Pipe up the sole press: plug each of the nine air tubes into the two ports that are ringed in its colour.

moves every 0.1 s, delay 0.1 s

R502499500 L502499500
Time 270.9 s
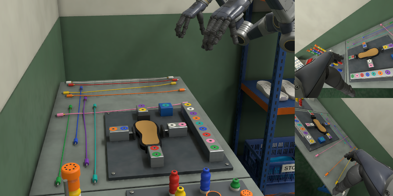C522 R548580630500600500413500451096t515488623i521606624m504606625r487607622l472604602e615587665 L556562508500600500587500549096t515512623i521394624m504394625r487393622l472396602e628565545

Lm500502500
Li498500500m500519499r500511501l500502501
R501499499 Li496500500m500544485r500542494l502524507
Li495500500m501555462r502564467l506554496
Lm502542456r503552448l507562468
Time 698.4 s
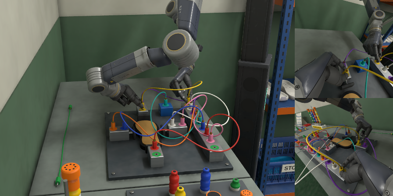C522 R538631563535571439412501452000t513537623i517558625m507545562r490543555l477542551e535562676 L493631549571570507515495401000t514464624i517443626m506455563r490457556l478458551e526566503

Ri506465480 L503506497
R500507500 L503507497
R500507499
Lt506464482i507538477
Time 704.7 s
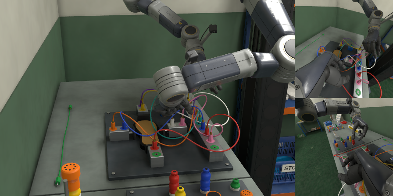C522 R558603519561571465450501413011t515529625i515565626m507544574r490540566l478539559e486539608 L527603477557570542564494424012t514472625i515434625m506457574r490460566l478461560e587559451

L502500499
R501499501 L501499501
hold
Re498500499 Le500503499
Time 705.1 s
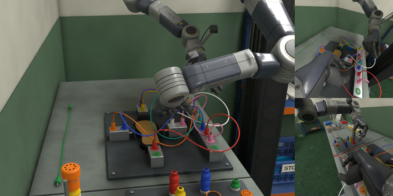C522 R558603519561571466450501413011t515529625i515565626m507544574r490540566l478539559e486539608 L528603476557570543564494424012t514472625i515434625m506457574r490460566l478461560e587559451

Re497501498 Le500506498
Re496501497 Le501507498
Re496501496 Le501508497
Re495501496 L501498501e501510497
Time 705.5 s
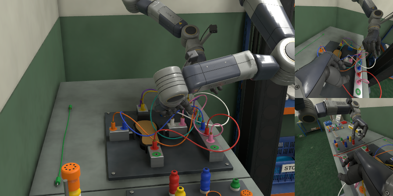C522 R558604519561571466450501413011t515529625i515565626m507544574r490540566l478539559e485540607 L528604477557570543564494424012t514472625i515434625m506457574r490460566l478461560e587561451

R501499501e495501496 Le500512497
Re495501496 Le500512496
Re495501496 Le500513496
Re495501496 Le500514496
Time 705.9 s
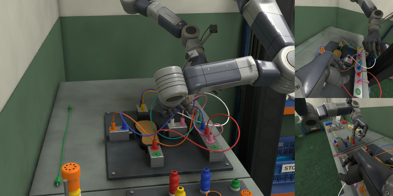C522 R558603519561571466450501413011t515529625i515565626m507544574r490540566l478539559e483540605 L528603477557570543564494424012t514472625i515434625m506457574r490460566l478461560e588566449

R501499501e496501496 Le500514495
Re496500496 Le499514495
Re497500496 Le499514495
Re497500497 Le499514495
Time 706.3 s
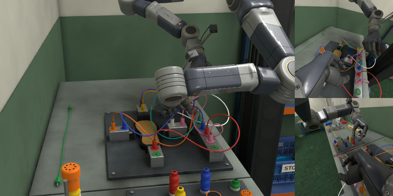C522 R558603519561571466450501413011t515529625i515565626m507544574r490540566l478539559e481541602 L528603477557570543564494424012t514472625i515434625m506457574r490460566l478461560e588573447

Re498499497 Le498514495
Re498498497 Le498513495
Re499498498 Le498513495
Re500498498 Le498513495
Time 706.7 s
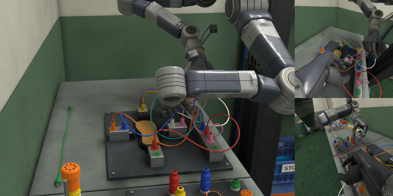C522 R558603519561571466450501413011t515529625i515565626m507544574r490540566l478539559e480541601 L528603477557570542564494424012t514472625i515434625m506457574r490460566l478461560e588578446

R501500501e500497499 Le498513495
Re501496499 L501500501e497512494
Re502495500 Le497511494
Re502496500 Le498509496
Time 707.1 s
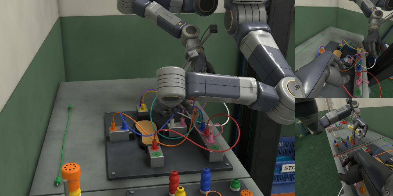C522 R558603519561571466450501413011t515529625i515565626m507544574r490540566l478539559e481540600 L528603477557570542564494424012t514472625i515434625m506457574r490460566l478461560e587583443

R501500501e502497501 Le498507497
Re501497501
hold
Re500500501 Le499502499
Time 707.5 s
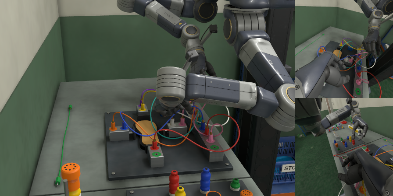C522 R558603519561571466450501413011t515529625i515565626m507544574r490540566l478539559e482538600 L528603477557570543564494424012t514472625i515434625m506457574r490460566l478461560e587587442

hold
hold
L501500501
hold
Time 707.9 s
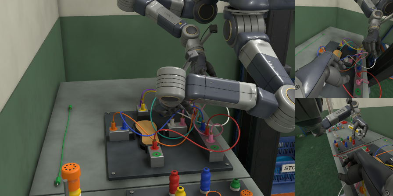C522 R558603519561571466450501413011t515529625i515565626m507544574r490540566l478539559e482538600 L528603477557570543564494424012t514472625i515434625m506457574r490460566l478461560e587587442

hold
R500500501
R496501498499501502500
R485501491498503506500
R470501483497506511500e499504503
R453501475496509517500e497509506
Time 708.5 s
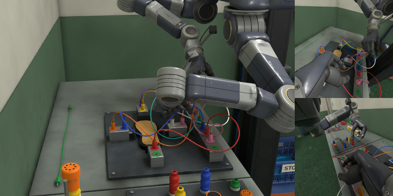C522 R553604516556574462447496415011t515529625i515565626m507544574r490540566l478539559e482538601 L528603477557570543564494424012t514472625i515434625m506457574r490460566l478461560e587587442

R435500472496512522500e499509505
R419498473497515526500e499509506
R406497478501518529500e498512507
R394494488505522531500e498514507
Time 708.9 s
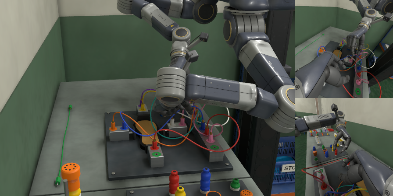C522 R526604504525584452439475425011t515529625i515565626m507544574r490540566l478539559e481541603 L528603476557570543564494424012t514472625i515434625m506457574r490460566l478461560e587587442

R385493503510525531500e498515509
R383492520516527529500e498515510
R386492538521529526500e499514507
R394493555526530521500e499516509
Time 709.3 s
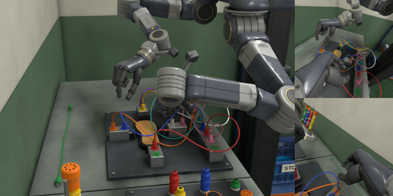C522 R475602504470589466431455443011t515529625i515565626m507544574r490540566l478539559e480547607 L528603476557570543564494424012t514472625i515434625m506457574r490460566l478461560e587588441

R408496569529530514500e499515509
R424498578530529507500e500513507
R442500581529527501500e501514507
R459501578527525496500e501513507
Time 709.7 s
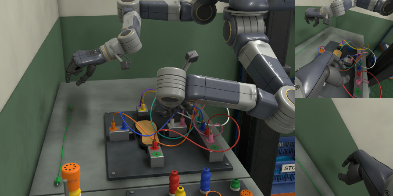C522 R432600533447582522419459458011t515529625i515565626m507544574r490540566l478539559e480553611 L528604477557570543564494424012t514472625i515434625m506457574r490460566l478461560e587588441

R473503572524522493500e501511505
R484504562520519492500e501511504
R492502549516515492500e501508502
R498502534511510493500
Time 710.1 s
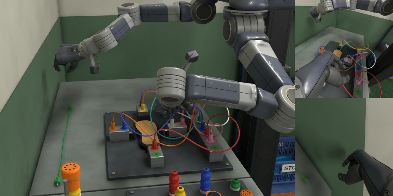C522 R419601565469570564405480476011t515529625i515565626m507544574r490540566l478539559e480558614 L528603477557570543564494424012t514472625i515434625m506457574r490460566l478461560e587588442

R500501521506506495500
hold
R501499503501501500500
hold
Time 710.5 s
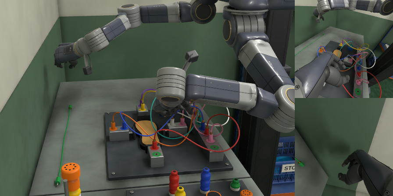C522 R418601576482564574402490485011t515529625i515565626m507544574r490540566l478539559e480559615 L528603477557570543564494424012t514472625i515434625m506457574r490460566l478461560e587587442

hold
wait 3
R500499502
hold
hold
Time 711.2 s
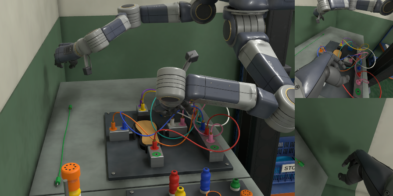C522 R418601576482564575402490485011t515529625i515565626m507544574r490540566l478539559e480559615 L528603477557570543564494424012t514472625i515434625m506457574r490460566l478461560e587587442

hold
L494496505496496505500e505490495
L487494509492492511500e510486494
L484494509490490513500e508492498
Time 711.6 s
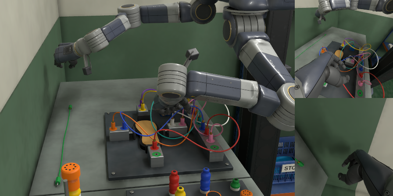C522 R418601576482564575402490485011t515529625i515565626m507544574r490540566l478539559e480559615 L524603478549577541569495428012t514472625i515434625m506457574r490460566l478461560e589584440

L481496507490490512500e504498500
L478497505489490511500e498503501
L476497503489490511500e495506502
R501500501 L475498502489490511500e495503500
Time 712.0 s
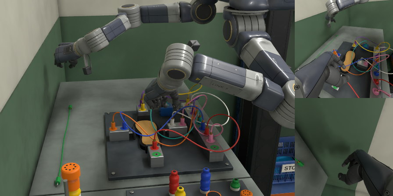C522 R418601576482564575402490485011t515529625i515565626m507544574r490540566l478539559e480559615 L514602479529590533580496440012t514472625i515434625m506457574r490460566l478461560e589585441

L475498501488490511500e495499498
L475498500488490511500e493496497
L474498498488490510500
R501500501 L474499497487490509500
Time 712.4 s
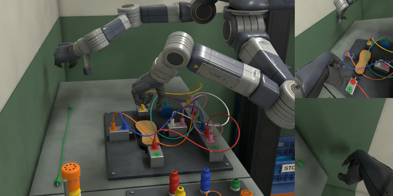C522 R418601576482564575402489485011t515529625i515565626m507544574r490540566l478539559e480559615 L503602478513597521587499451012t514472625i515434625m506457574r490460566l478461560e587584440

L473499496486490509500
R501501501 L473500495486490508500
L474500494486490508500
R501501502 L474500493486490507500e481489494
